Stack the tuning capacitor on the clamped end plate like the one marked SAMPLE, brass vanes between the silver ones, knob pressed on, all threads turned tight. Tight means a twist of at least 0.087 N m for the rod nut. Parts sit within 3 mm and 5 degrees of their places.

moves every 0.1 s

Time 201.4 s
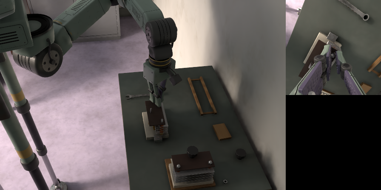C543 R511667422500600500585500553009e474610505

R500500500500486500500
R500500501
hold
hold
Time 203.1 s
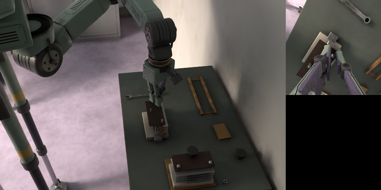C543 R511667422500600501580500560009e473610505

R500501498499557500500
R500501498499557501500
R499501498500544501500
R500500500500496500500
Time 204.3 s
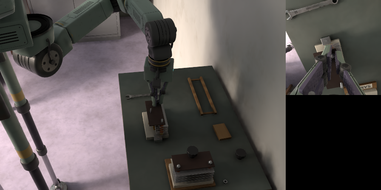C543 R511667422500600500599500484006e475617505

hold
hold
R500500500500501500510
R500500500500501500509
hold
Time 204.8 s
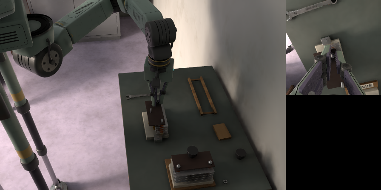C543 R511667422500600500599500483011e475617505

hold
hold
hold
R502488497500497500500
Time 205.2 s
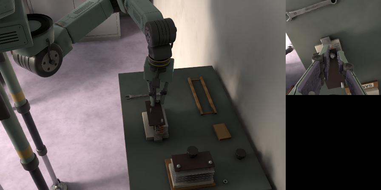C543 R511667422500600500599500483016e475617505

R506477492500493501500
R514473480500481500500
R522478468501469500505
R528486459500461500500
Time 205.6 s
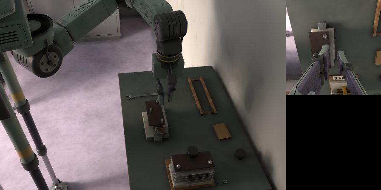C543 R517657413500600500599500514017e481609497

R530493456500458500500
R531497455500456500500
R531498455500457499500
R531498455500457499500e521491454
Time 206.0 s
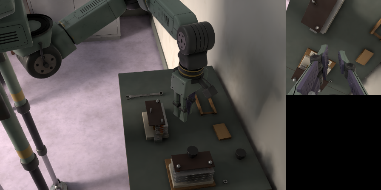C543 R530655395499600501573500568021e492601479

R531498454499456499500e524505453
R531498454500456499500e522509452
R531499456500457499500
R531499455500456499500
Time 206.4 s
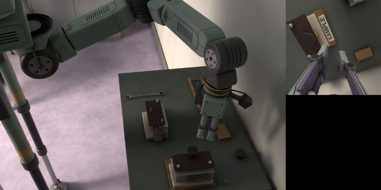C543 R543654376499600500520500598021e501602458

R531501455500457499500
R529512457500459498500
R526525462500463498500
R517538477500476499500
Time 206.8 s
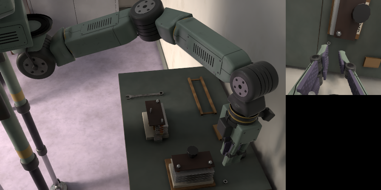C543 R554660360499600500466499594021e504604437

R509545489499488499500
R503540498
R501528500
R500515501
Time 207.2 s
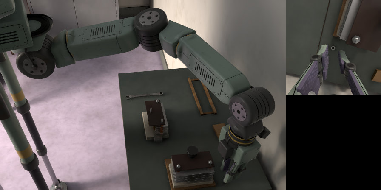C543 R555674359500600500461500592021e506611435

R500506501
R500501500500500500500
hold
hold
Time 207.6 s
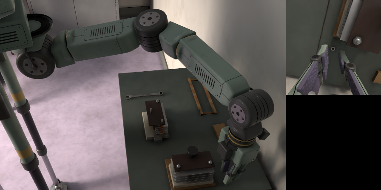C543 R555675359500600500461500592021e506612435

R500510500
R500519499500499500500
R500523499
R501518500
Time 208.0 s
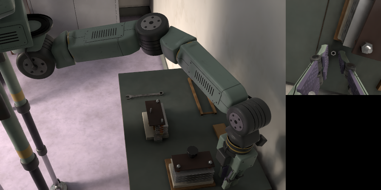C543 R555682358500600500460500592021e507614435

R500510500
R500504500
hold
R500500501500500500486
R500500500
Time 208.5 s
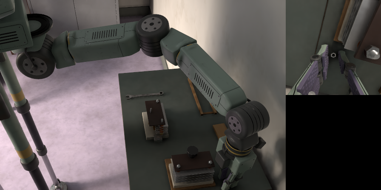C543 R555683358500600500460500592021e507616435

hold
hold
hold
hold
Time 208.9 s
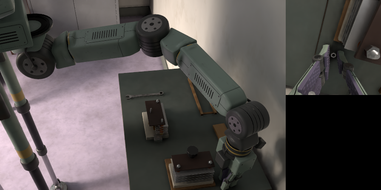C543 R555683358500600500460500592011e507616435

hold
hold
hold
hold
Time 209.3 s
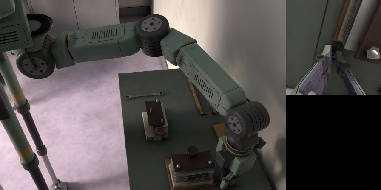C543 R555683358500600500460500592007e507616435

R500486500
R500470500
R500450500
R498442503500498500500
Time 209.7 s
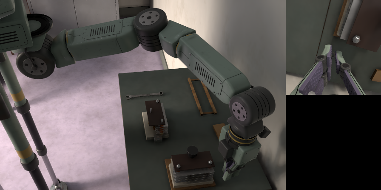C543 R555669358500600500460500592007e506611434

R487443513500491500500
R475454526501482500500
R464474537501474500500e491484550
R457489544500468501500e492499560
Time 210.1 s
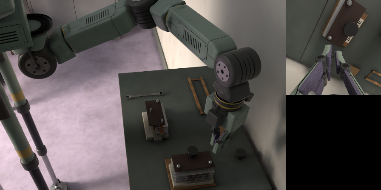C543 R544653370501600500436501577007e502599446

R454499548500466501500e489504563
R453501548500466501500e483499559
R451501549500465502500e480503558
R454502547500467502500e477503553
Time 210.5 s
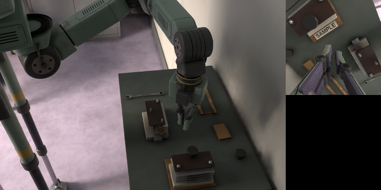C543 R525653389501600499408501539007e495600471

R460509541500471502500e476500545
R466515534501476501500e478498535
R478521521501484501500
R489522510500492501500
